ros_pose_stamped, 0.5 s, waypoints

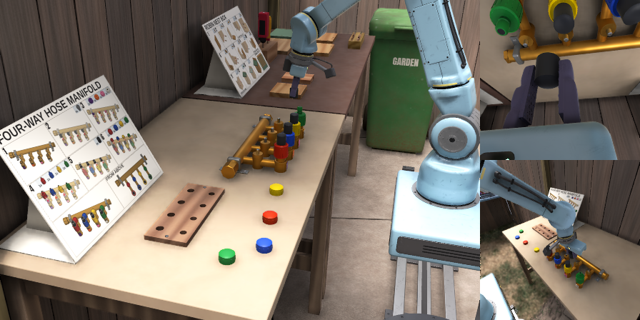R 499 -133 171, 17 1 -98, -8 100 -1, 24. Camera 204 1311 662, 27 -86 -44, -95 -30 0
pose: {position: {x: 0.4990, y: -0.1331, z: 0.1712}, orientation: {x: -0.043, y: 0.995, z: 0.000, w: 0.087}}
gripper: {position: 0.0236}

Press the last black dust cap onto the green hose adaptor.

pose: {position: {x: 0.4917, y: -0.1937, z: 0.1353}, orientation: {x: 0.001, y: 0.996, z: -0.004, w: 0.088}}
gripper: {position: 0.0129}
